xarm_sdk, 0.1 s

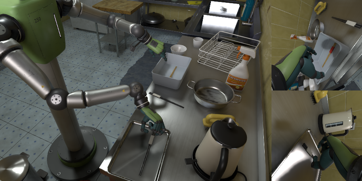R 710 -209 843, 2 -57 -82, 100 -1 2, 19, tips 17 23 107, 17 70 107, 6 44 68, -10 41 60, -22 40 54. L 626 293 948, 18 47 -87, -94 33 -1, 49, tips 15 -3 124, 15 -91 126, 6 -43 74, -10 -40 66, -21 -39 59. Camera 817 -720 1564, -25 71 -65, 95 32 -2
right.set_servo_cartesian([710.4, -208.9, 842.8, 178.4, 34.9, 88.8])
right.set_gripper_position(169)
right.move_thumb(16.7, 22.9, 106.7)
right.move_index(16.9, 70.0, 107.4)
right.move_middle(6.2, 43.9, 68.4)
right.move_ring(-9.7, 41.0, 59.7)
right.move_little(-21.8, 40.1, 54.3)
left.set_servo_cartesian([625.9, 293.0, 947.6, -179.2, 29.9, -109.1])
left.set_gripper_position(437)
left.move_thumb(15.1, -2.6, 124.3)
left.move_index(15.1, -90.7, 125.6)
left.move_middle(6.1, -43.2, 73.9)
left.move_ring(-10.0, -40.4, 65.9)
left.move_little(-21.3, -39.2, 59.3)

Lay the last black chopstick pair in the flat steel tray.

right.set_servo_cartesian([706.6, -175.4, 853.6, 179.3, 34.1, 96.3])
right.set_gripper_position(172)
right.move_thumb(17.3, 22.5, 106.2)
right.move_index(17.2, 71.4, 107.9)
right.move_middle(6.2, 43.5, 72.8)
right.move_ring(-9.7, 40.0, 64.7)
right.move_little(-20.7, 39.4, 58.6)
left.set_servo_cartesian([625.9, 293.1, 947.6, -179.2, 29.9, -109.2])
left.set_gripper_position(441)
left.move_thumb(14.9, -2.6, 124.3)
left.move_index(15.0, -90.6, 125.6)
left.move_middle(6.1, -43.2, 74.0)
left.move_ring(-10.0, -40.4, 66.0)
left.move_little(-21.1, -39.2, 59.6)
